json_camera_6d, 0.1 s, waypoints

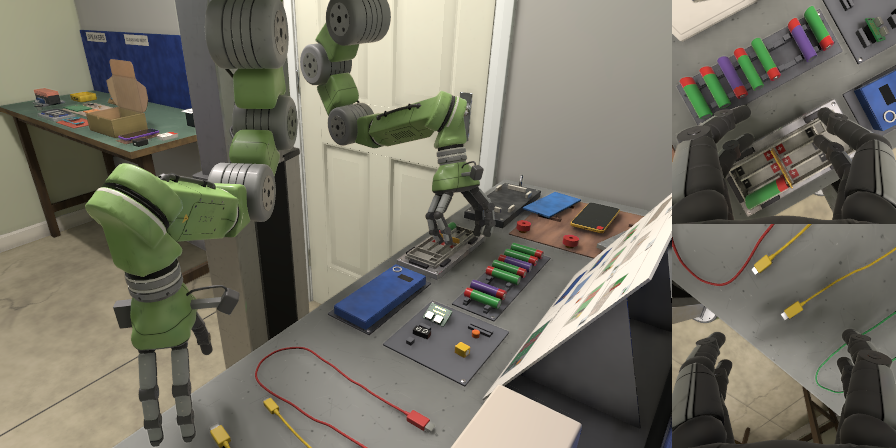R -197 208 627, 7 90 43, 10 43 -90, 126, tips 18 -74 147, 18 74 147, -18 74 147, -18 -74 147. L 265 21 1015, 16 99 6, -94 17 -28, 74, tips 18 45 146, 18 -45 146, -18 -45 146, -18 45 147. Base. Camera 537, -3 -90 -44
{"right": {"position": [-0.197, 0.208, 0.627], "rotation": [0.993, -0.101, 0.057, 0.095, 0.428, -0.899], "gripper": 0.126, "thumb": [0.018, -0.074, 0.147], "index": [0.018, 0.074, 0.147], "middle": [-0.018, 0.074, 0.147], "ring": [-0.018, -0.074, 0.147]}, "left": {"position": [0.265, 0.021, 1.015], "rotation": [0.289, 0.013, -0.957, -0.944, 0.169, -0.283], "gripper": 0.074, "thumb": [0.018, 0.045, 0.146], "index": [0.018, -0.045, 0.146], "middle": [-0.018, -0.045, 0.146], "ring": [-0.018, 0.045, 0.147]}, "base": [0.000, 0.000, 0.000]}

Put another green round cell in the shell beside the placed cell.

{"right": {"position": [-0.196, 0.208, 0.627], "rotation": [0.993, -0.101, 0.057, 0.095, 0.427, -0.899], "gripper": 0.126, "thumb": [0.018, -0.074, 0.147], "index": [0.018, 0.074, 0.147], "middle": [-0.018, 0.074, 0.147], "ring": [-0.018, -0.074, 0.147]}, "left": {"position": [0.277, 0.032, 0.993], "rotation": [0.074, 0.039, -0.996, -0.995, 0.065, -0.072], "gripper": 0.075, "thumb": [0.018, 0.045, 0.146], "index": [0.018, -0.045, 0.146], "middle": [-0.018, -0.045, 0.147], "ring": [-0.018, 0.044, 0.146]}, "base": [0.000, 0.000, 0.000]}
